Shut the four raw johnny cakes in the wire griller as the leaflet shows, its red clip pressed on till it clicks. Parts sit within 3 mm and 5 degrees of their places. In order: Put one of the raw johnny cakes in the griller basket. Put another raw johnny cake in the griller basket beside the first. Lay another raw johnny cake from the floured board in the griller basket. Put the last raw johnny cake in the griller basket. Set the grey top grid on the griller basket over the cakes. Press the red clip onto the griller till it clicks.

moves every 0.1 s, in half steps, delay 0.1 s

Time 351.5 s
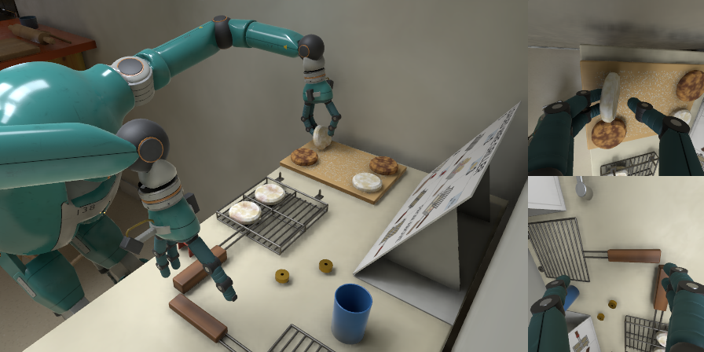C534 R475623362525596487426527561126t500425646i512574647m488574647e395555335 L545636511520597483574474438031t500524645i512477647m488476646e472579563

Lt500499500m500501500
Lt500499500i500502500
Lt500499500
Lt500498500m500501500
Lt500499500i500500499m500501500
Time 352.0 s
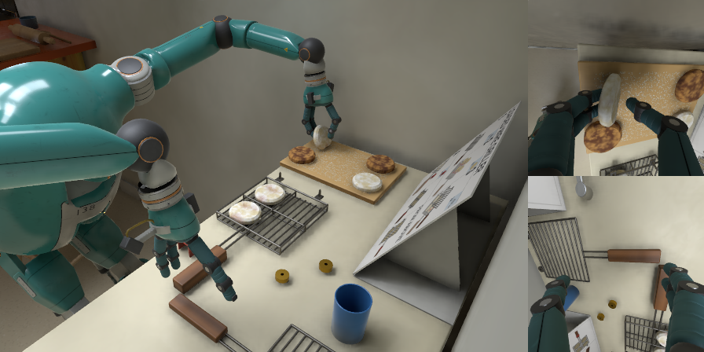C534 R475623362525596487426527561126t500425646i512574647m488574647e395555335 L546637511520597483574474438027t500523645i512479647m488478646e472579562

Lt500495500i500505500m500507500
Lm500505500
Lt500495500m500505500
Lt500495500i500505500m500505500
Lt500499500i500501500m500501500
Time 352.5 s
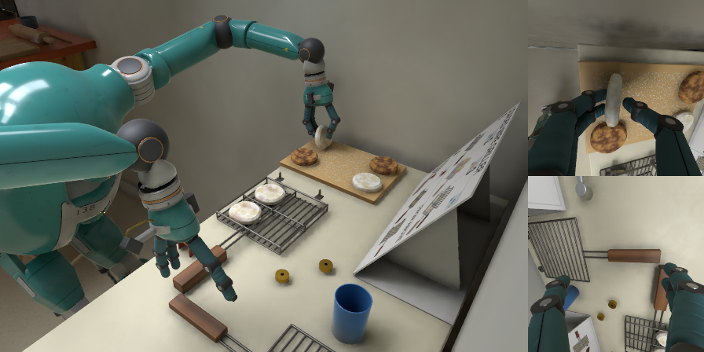C534 R475623362525596487426527561126t500425646i512574647m488574647e395555335 L546637511520597483574474438017t500517645i512483647m488483646e472579562

Lt500499500i500502500m500501500
Lt500499500i500502500m500501500
hold
hold
Lt500498499
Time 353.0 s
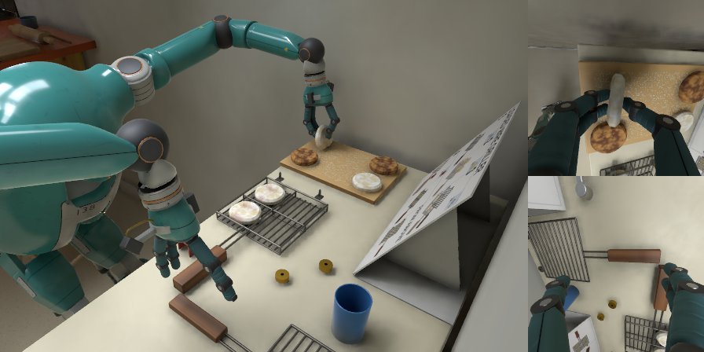C534 R475623362525596487426527561126t500425646i512574647m488574647e395555335 L546637511520597483574474438012t500515646i512486647m488485647e472579562

Li500502499m500502499
hold
Lm500501500
L500492500499502497500t500499500
L497474501494508494500
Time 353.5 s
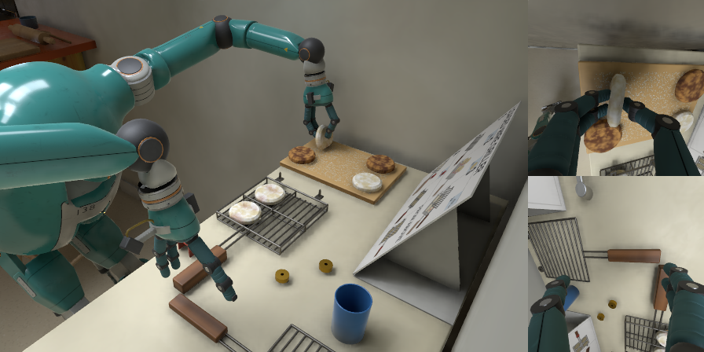C534 R475623362525596487426527561126t500425646i512574647m488574647e395555335 L546637511520597483574474438010t500514645i512487646m488486646e472579562

L496458499489514490500
L493446491485520488500
L485452471484526490500
L474470442488532493500
L467488416491536497500
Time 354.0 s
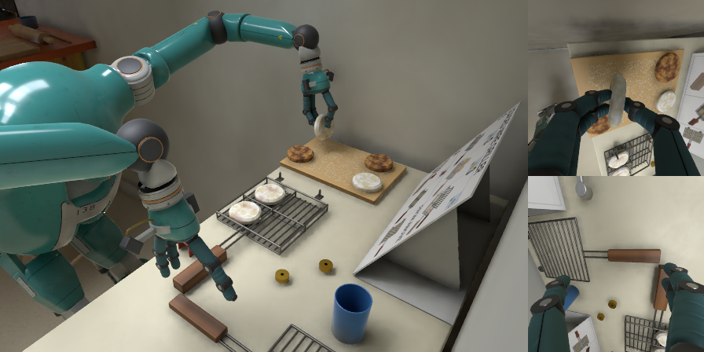C534 R475623362525596487426527561126t500425646i512574647m488574647e395555335 L544627508524592470562462431010t500514645i512487646m488486647e467577566

L463496404492538499500
L463498402492538499500
L463498402494538500500
L461498401494538500500e534506465
L462498399491538501500
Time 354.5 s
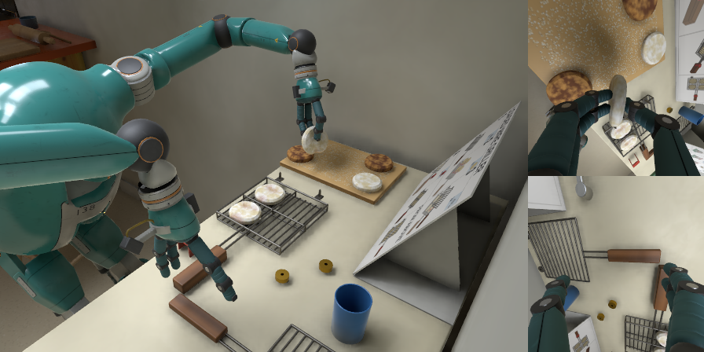C534 R475623362525596487426527561126t500425646i512574647m488574647e395555335 L534625483513589457534455417010t500514645i512487646m488486647e474579561

L463498402491536501500
L463498402492536499500
L463498402492536499500
L463498402492538499500
L463498402494538500500e538512431
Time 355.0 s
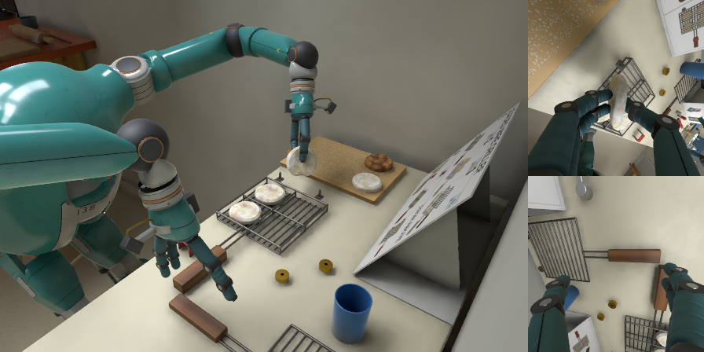C534 R475623362525596487426527561126t500425646i512574647m488574647e395555335 L523625456496586449505449414010t500514645i512487646m488486647e484582548

L464498400492536499500e536508424
L464498400492536499500e534512419
L463500402492538499500
L466502411492536499500
L474508431492534499500
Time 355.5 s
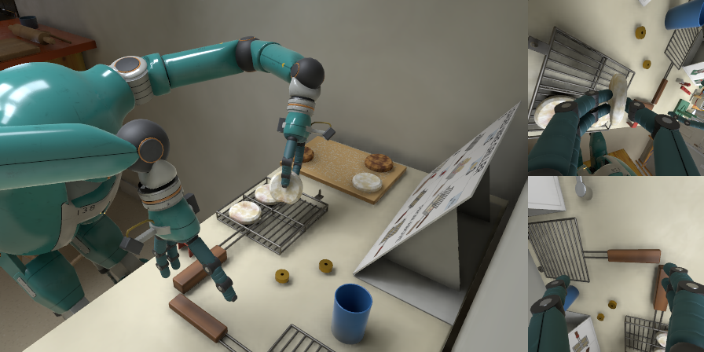C534 R475623362525596487426527561126t500425646i512574647m488574647e395556335 L513624429478583448475444421010t500514645i512487646m488486647e494586527

L483516458491532501500
L490524480489530502500
L496524492489526502500
L499520497490522503500
L501514498493514502500
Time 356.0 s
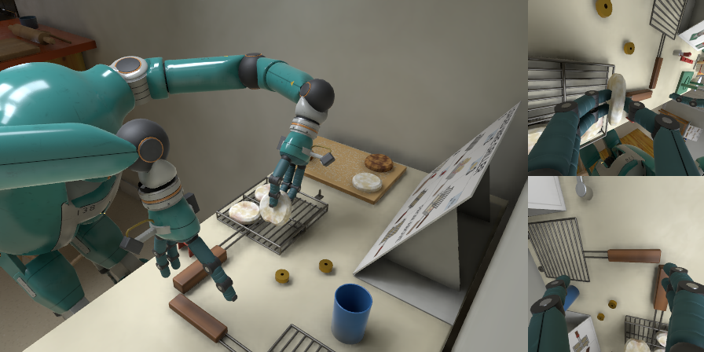C534 R475623362525596487426527561126t500425646i512574647m488574647e395556335 L508629418461577450453437438010t500514645i512487646m488486647e496594513

L499508497497506501500
L500502500
hold
hold
hold
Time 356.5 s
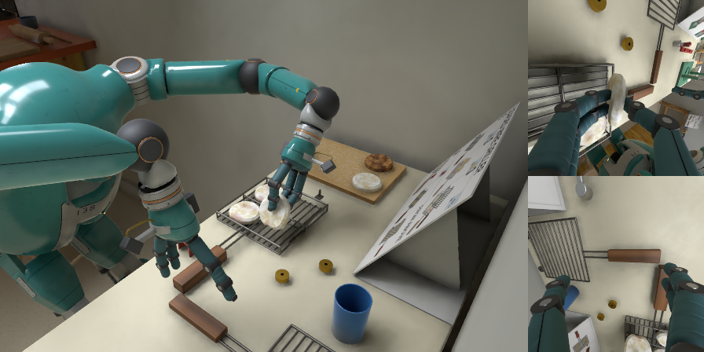C534 R475623362525596487426527561126t500425646i512574647m488574647e395556335 L508630418458576450451435442010t500514645i512487646m488486647e497595512

hold
L497514501
L494528500
L494530500
L495524496
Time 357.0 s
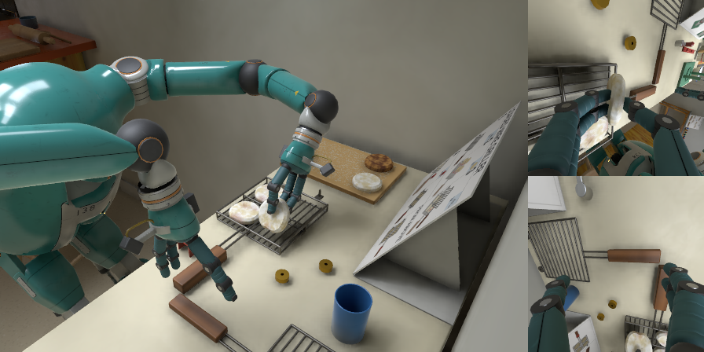C534 R475623362525596487426527561126t500425646i512574647m488574647e395556335 L507633418458576450451435442010t500514645i512487646m488486647e497597513

L496520494
L494514494501502498500
L494510494
L494506494500500500500
L496502494
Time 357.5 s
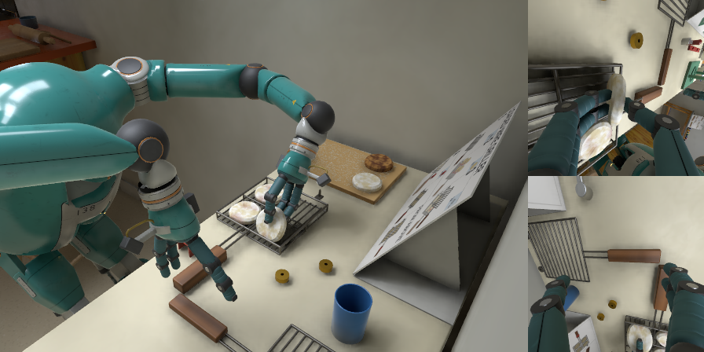C534 R475623362525596487426527561126t500425646i512574647m488574647e395556335 L506638417459577451450436442010t500514645i512487646m488486647e497599512

hold
L500500500
hold
hold
hold
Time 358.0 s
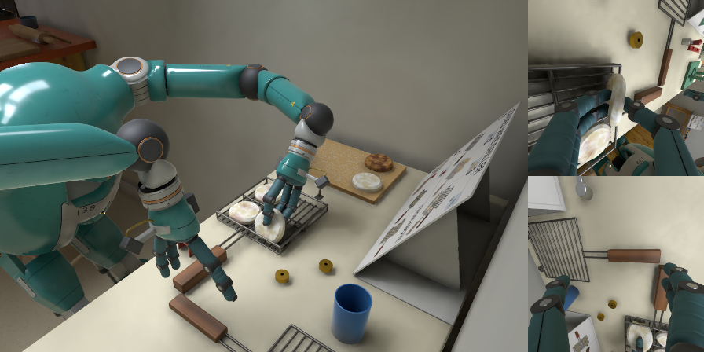C534 R475623362525596487426527561126t500425646i512574647m488574647e395556335 L505639416458576451450435442010t500514645i512487646m488486647e497599512

L497494497503500499500t500500499i500499500
L496490494503500497500t500504500i500496500m500497500
L499482497506500496500t500508500i500492500m500493500
L504478506506500496500t500509501i500491500m500492500
L507480509506500494500
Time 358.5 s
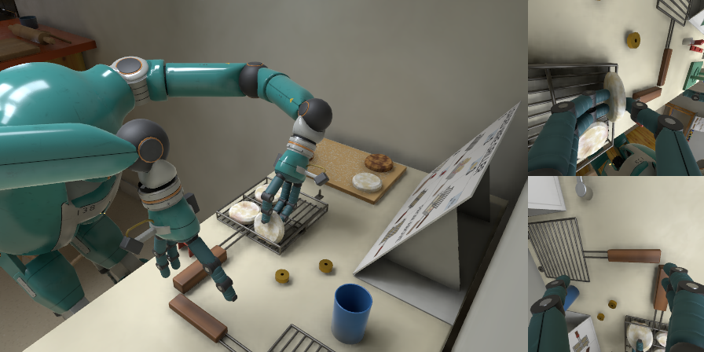C534 R475623362525596487426527561126t500425646i512574647m488574647e395556335 L505635416461579453449439440023t500521645i512481646m488481647e497596511

L509488512508500495500
L510498512508500495500
L510508512506500494500
L509514510506500494500
L507516509506500494500
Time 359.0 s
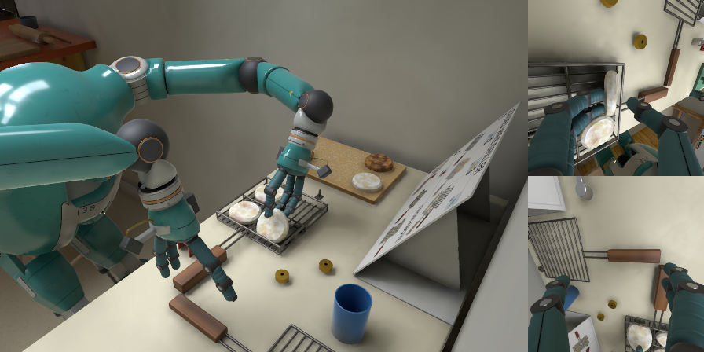C534 R475623362525596487426527561126t500425646i512574647m488574647e395556335 L508636419465584459445446436029t500524646i512477647m488477647e497594511

L504516506508500495500
L501514503508500495500
L499510497506500494500
L500508500506500494500
L504504506506500494500
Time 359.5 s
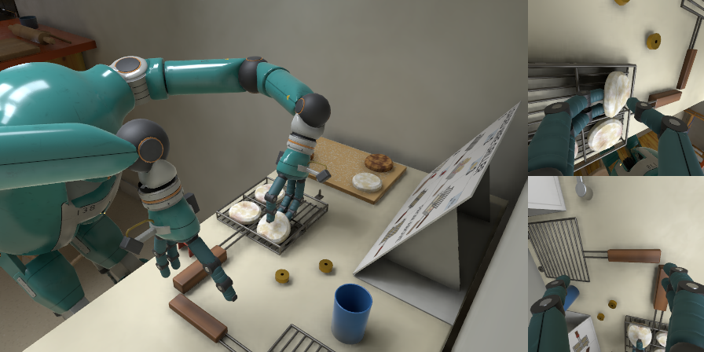C534 R475623362525596487426527561126t500425646i512574647m488574647e395556335 L509639420470588464443453433029t500524646i512477647m488477647e497593510

L510498512508500495500
L512494515509500493500
L509492510510500489500
L504488506516502485500
L501484503523502483500e496460469
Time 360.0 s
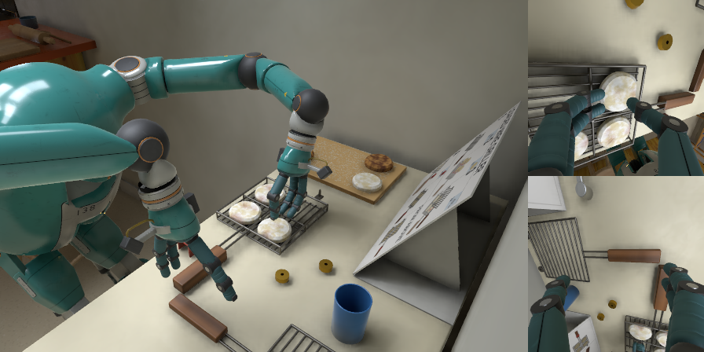C534 R475623362525596487426527561126t500425646i512574647m488574647e395556335 L511638423477593472440464429029t500524646i512477647m488477647e497590509

L497476497525500479500
L496472494524498481500
L497484497515500488500
hold
L500500500
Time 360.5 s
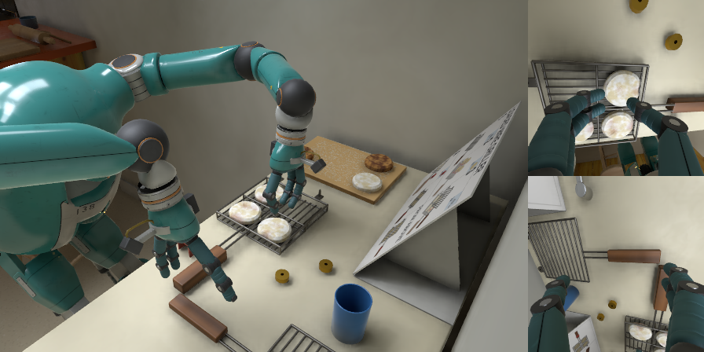C534 R475623362525596487426527561126t500425646i512574647m488574647e395555335 L511633423491599489436486425029t500524646i512477646m488477647e495581501

L500500500500500500500
L499500497t500499500m500501500
L491506490506500496500t500495498i500503499m500504499
L485514484512500491500t500499500i500502500m500502500
L478520477512500490500t500495498i500504499m500504499
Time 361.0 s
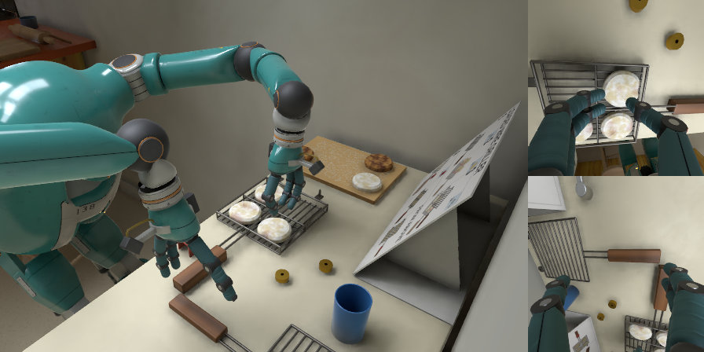C534 R475623362525596487426527561126t500425646i512574647m488574647e395555335 L510634422493599492435489424026t500521645i512478646m488479646e495581500

L478524477513500488500t500501500i500501500m500499500
L485528484509500493500m500499500
L495528492t500502501i500499501
L501522498
L500516500501500498500
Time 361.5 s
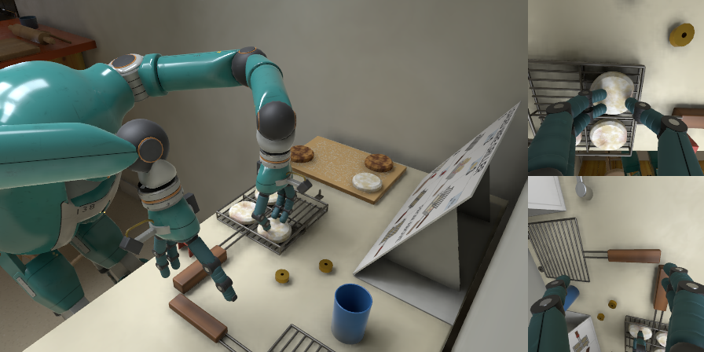C534 R475623362525596487426527561126t500425646i512574647m488574647e395555335 L507641418499600499435499424025t500522645i512479647m488479646e494583492

L499510502
L500508500
L504506501
L508504501
L510502502
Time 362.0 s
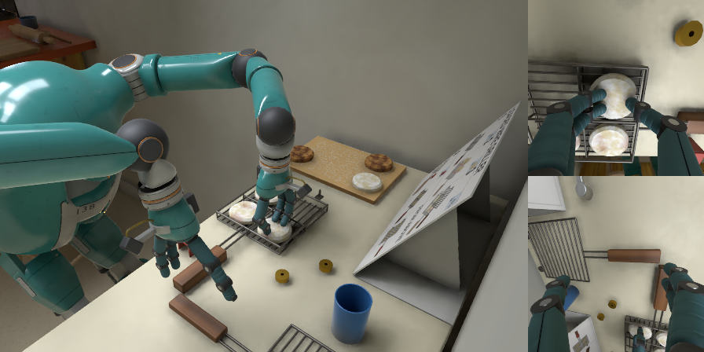C534 R475623362525596487426527561126t500425646i512574647m488574647e395555335 L507643418500600500435500424025t500522645i512479647m488479646e494583492

L510502502
L506494500t500501500
L502484501m500499501
L499474502499500502500
L501468503
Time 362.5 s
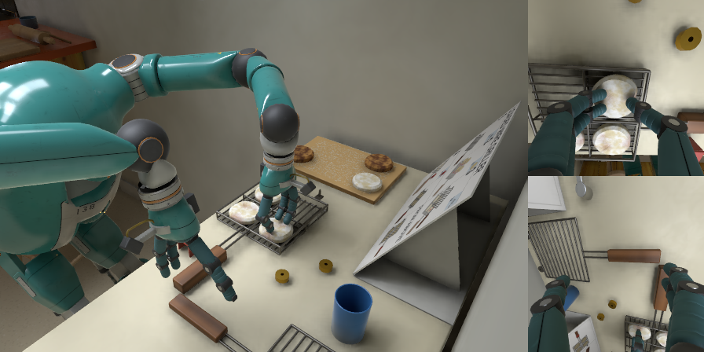C534 R475623362525596487426527561126t500425646i512574647m488574647e395555335 L509641418500600500435500424027t500523645i512479647m488479647e494583492

L502464505497500503500t500499500m500501500
L504466508495500502500
L502478505497500503500
L501492503
hold
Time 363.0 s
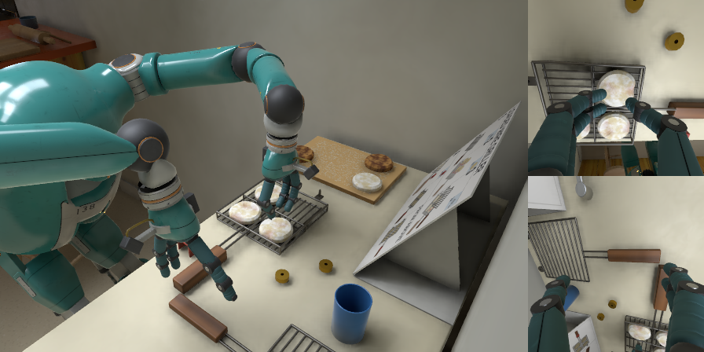C534 R475623362525596487426527561126t500425646i512574647m488574647e395555335 L509633419497600497435496424025t500522645i512479647m488479647e494580494

hold
L516494510499492497500t500508500i500492500m500492500
L532488522500482494500t500517500i500484500m500484500
L550482537499472491500t500524500i500476500m500476500
L560482545497468490500t500521500i500479500m500479500
L565488549498464489500m500486499
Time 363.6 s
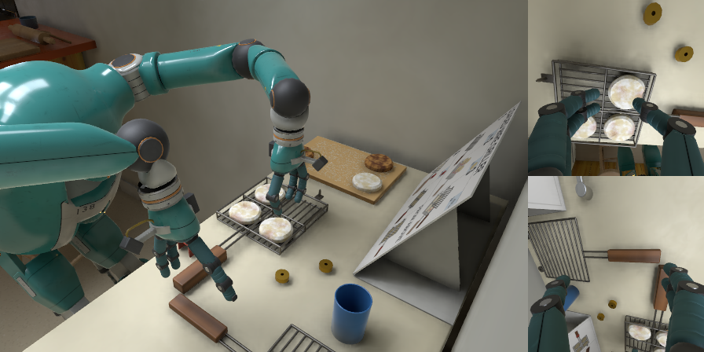C534 R475623362525596487426527561126t500425646i512574647m488574647e395555335 L517630425503600496447498415061t500540646i512462647m488462647e495578500

L567494550500464489500
L566498547500464489500t500502500
L568500548500464489500
L567502550500464489500
L567502550498464489500e500496519
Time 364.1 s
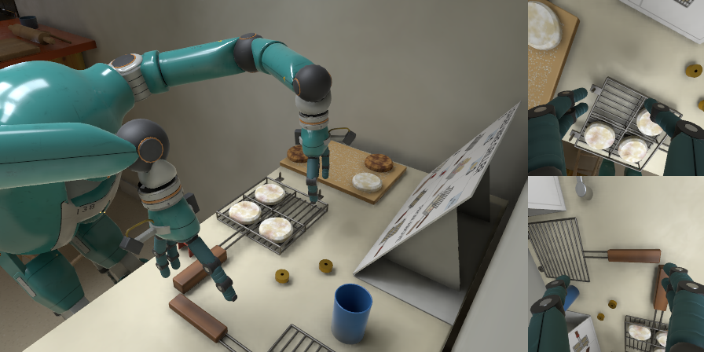C534 R475623362525596487426527561126t500425646i512574647m488574647e395555335 L535629438513599498478501402080t500549646i512452647m488452647e495578507

L566502547498464489500e500496513
L566502547498464489500e500502511
L568506548498464487500e502506507
L567512550500464487500e501508503
L566518547500464489500e502510494
